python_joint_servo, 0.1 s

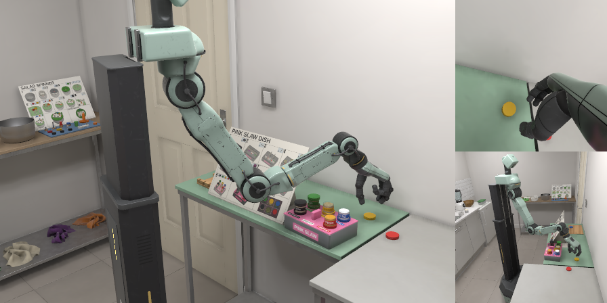R joints 12 26 89 0 -78 1, 727 -121 95, -1 0 -100, 97 -22 -1, 50, tips 20 21 148, 30 91 150, 8 91 150, -14 49 80. Torso joints 701. Base. Camera -447 -1449 891, 39 86 -33, 90 -43 -4
arm.servo_j([0.213, 0.450, 1.555, -0.005, -1.369, 0.012])
arm.gripper.move(0.050)
arm.move_thumb(0.020, 0.021, 0.148)
arm.move_index(0.030, 0.091, 0.150)
arm.move_middle(0.008, 0.091, 0.150)
arm.move_ring(-0.014, 0.049, 0.080)
torso.move(0.701)
base.move(0.000, 0.000, 0.000)

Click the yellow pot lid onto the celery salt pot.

arm.servo_j([0.210, 0.473, 1.493, -0.014, -1.316, 0.020])
arm.move_index(0.031, 0.091, 0.150)
arm.move_ring(-0.014, 0.049, 0.079)
